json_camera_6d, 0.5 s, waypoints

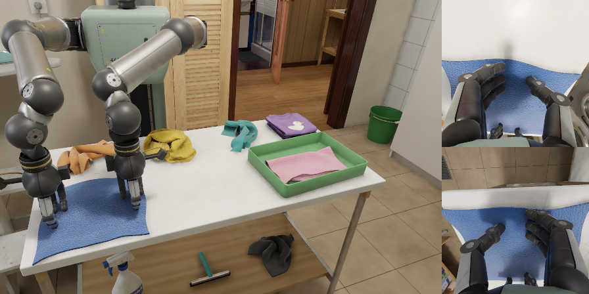R -410 167 775, -4 86 51, -38 -49 78, 35, tips 0 -27 145, 23 25 147, 0 25 146, -23 25 146. L -230 135 836, -4 86 51, 38 48 -79, 35, tips 0 27 145, 23 -25 147, 0 -26 146, -23 -25 147. Base. Camera 1374, 3 -86 -51
{"right": {"position": [-0.410, 0.167, 0.775], "rotation": [-0.923, 0.169, -0.345, -0.383, -0.487, 0.785], "gripper": 0.035, "thumb": [0.000, -0.027, 0.145], "index": [0.023, 0.025, 0.147], "middle": [0.000, 0.025, 0.146], "ring": [-0.023, 0.025, 0.146]}, "left": {"position": [-0.230, 0.135, 0.836], "rotation": [0.922, -0.165, 0.350, 0.385, 0.482, -0.787], "gripper": 0.035, "thumb": [0.000, 0.027, 0.145], "index": [0.023, -0.025, 0.147], "middle": [0.000, -0.026, 0.146], "ring": [-0.023, -0.025, 0.147]}, "base": [0.000, 0.000, 0.000]}

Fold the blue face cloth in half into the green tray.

{"right": {"position": [-0.411, 0.168, 0.777], "rotation": [-0.923, 0.169, -0.345, -0.382, -0.488, 0.785], "gripper": 0.034, "thumb": [0.000, -0.026, 0.145], "index": [0.023, 0.025, 0.147], "middle": [0.000, 0.026, 0.147], "ring": [-0.023, 0.025, 0.147]}, "left": {"position": [-0.230, 0.138, 0.837], "rotation": [0.922, -0.164, 0.350, 0.384, 0.483, -0.787], "gripper": 0.035, "thumb": [0.000, 0.027, 0.145], "index": [0.023, -0.026, 0.147], "middle": [0.000, -0.025, 0.147], "ring": [-0.023, -0.025, 0.147]}, "base": [0.000, 0.000, 0.000]}
